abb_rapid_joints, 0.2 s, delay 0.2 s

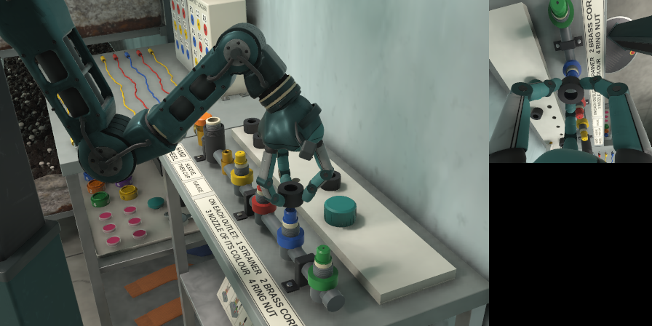R joints 74 12 122 -11 -95 -168, 168 -377 997, 0 0 -100, 1 100 0, 34, tips 0 -24 151, 22 13 151, -22 13 151. Torso joints 766. Base. Camera -560 -566 1468, 82 30 -48, 32 -95 -5
MoveAbsJ [73.8,11.8,121.7,-10.7,-94.5,-167.9], vmax, fine, tool0;
g_MoveTo 33.6;
Set_thumb [0.0,-24.3,151.2];
Set_index [22.1,12.8,151.0];
Set_middle [-22.0,12.7,151.3];
Set_torso [765.7];
Set_base [0.0,0.0,0.0];

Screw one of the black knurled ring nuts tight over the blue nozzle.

MoveAbsJ [75.1,11.2,121.8,-10.1,-93.9,-168.8], vmax, fine, tool0;
g_MoveTo 18.6;
Set_thumb [0.0,-1.6,140.3];
Set_index [-4.9,-2.2,135.0];
Set_middle [6.0,-3.3,134.3];
Set_base [-0.2,0.0,0.0];
